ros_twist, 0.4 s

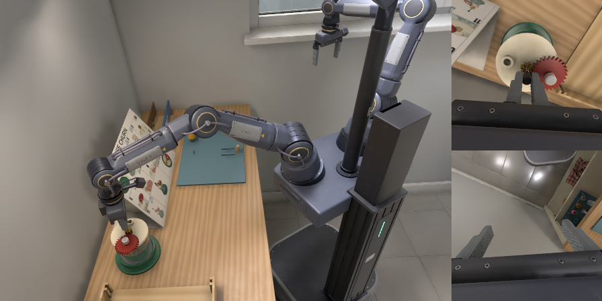R 381 -230 338, 0 0 -100, 0 100 0, 110. L 140 799 176, 0 0 -100, -98 19 0, 13. Base. Camera -600 794 1001, 68 -34 -65, -50 -86 -7

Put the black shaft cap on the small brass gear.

right_twist: {linear: {x: 0.000, y: 0.000, z: 0.000}, angular: {x: 0.00, y: 0.00, z: 0.00}}
right_gripper: {position: 0.110}
left_twist: {linear: {x: -0.001, y: -0.004, z: 0.000}, angular: {x: 0.00, y: 0.00, z: 0.00}}
left_gripper: {position: 0.000}
cmd_vel: {linear: {x: 0.000, y: 0.000}, angular: {z: 0.000}}
